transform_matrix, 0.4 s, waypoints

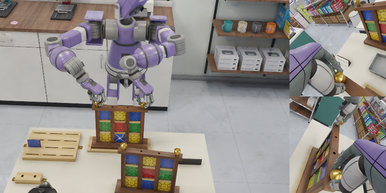R 559 -118 293, 0 0 -100, 27 96 0, 20, tips 16 29 124, 23 64 125, 6 64 125, -10 42 56. L 559 113 293, 1 -1 -100, -49 -87 0, 20, tips 14 -29 124, 23 -65 125, 6 -64 125, -10 -42 56. Base. Camera 2001 85 1367, -81 2 -58, -1 100 5
right matrix: -0.963 0.270 -0.002 0.559 0.270 0.963 0.000 -0.118 0.002 0.000 -1.000 0.293; gripper: 0.020; thumb: 0.016 0.029 0.124; index: 0.023 0.064 0.125; middle: 0.006 0.064 0.125; ring: -0.010 0.042 0.056
left matrix: 0.871 -0.492 0.008 0.559 -0.492 -0.871 -0.006 0.113 0.010 0.001 -1.000 0.293; gripper: 0.020; thumb: 0.014 -0.029 0.124; index: 0.023 -0.065 0.125; middle: 0.006 -0.064 0.125; ring: -0.010 -0.042 0.056
base: 0.000 0.000 0.000

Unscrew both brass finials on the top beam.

right matrix: -0.984 0.177 -0.002 0.558 0.177 0.984 0.000 -0.117 0.002 0.000 -1.000 0.293; gripper: 0.005; thumb: 0.015 0.052 0.117; index: 0.022 0.052 0.122; middle: 0.005 0.053 0.120; ring: -0.010 0.043 0.056
left matrix: 0.916 -0.401 0.007 0.559 -0.401 -0.916 0.000 0.114 0.006 -0.003 -1.000 0.293; gripper: 0.005; thumb: 0.018 -0.050 0.117; index: 0.022 -0.054 0.122; middle: 0.005 -0.055 0.121
